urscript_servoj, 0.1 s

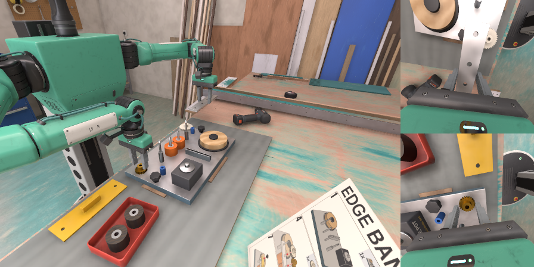R joints 82 38 -94 124 80 -86 -3, 441 -112 872, 0 0 -100, -100 0 0, 40. L joints 87 67 -83 123 -89 94 -35, 473 320 968, 0 0 -100, -100 0 0, 43. Torso joints 597. Base. Camera 891 -487 1317, -41 75 -51, 88 48 -1
servoj([1.4373, 0.6607, -1.6464, 2.1597, 1.3935, -1.5005, -0.0570]) # right
rq_move(162) # right
servoj([1.5124, 1.1719, -1.4420, 2.1388, -1.5513, 1.6467, -0.6055]) # left
rq_move(154) # left
set_torso([0.597])
set_base([0.000, 0.000, 0.0000])

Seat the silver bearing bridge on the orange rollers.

servoj([1.4263, 0.6600, -1.6537, 2.1552, 1.3776, -1.4933, -0.0586]) # right
servoj([1.5132, 1.1719, -1.4414, 2.1390, -1.5504, 1.6477, -0.6053]) # left
rq_move(177) # left
set_base([0.000, 0.000, -0.0001])
